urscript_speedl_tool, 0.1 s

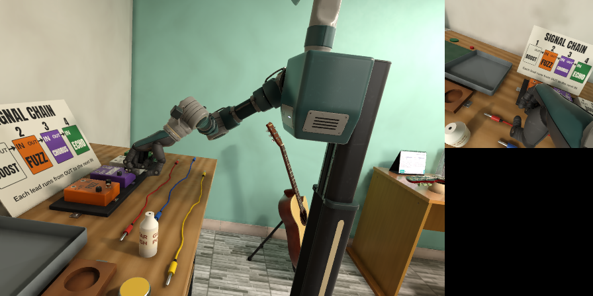R -185 265 601, -3 94 -35, -100 0 8, 7, tips 18 31 106, 18 63 108, 6 43 75, -10 40 66, -21 39 60. Base. Camera 399, 3 26 97, 99 -12 0

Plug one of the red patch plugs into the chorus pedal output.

speedl(in_tool([0.023, 0.025, 0.217, -0.04, 0.15, 0.01]), a=5)
rq_move(234)
set_thumb([0.000, 0.000, 0.000])
set_index([0.000, 0.000, 0.000])
set_middle([0.000, 0.000, 0.000])
set_ring([0.000, 0.000, 0.000])
set_little([0.000, 0.000, 0.000])
set_base([0.000, 0.000, 0.00])
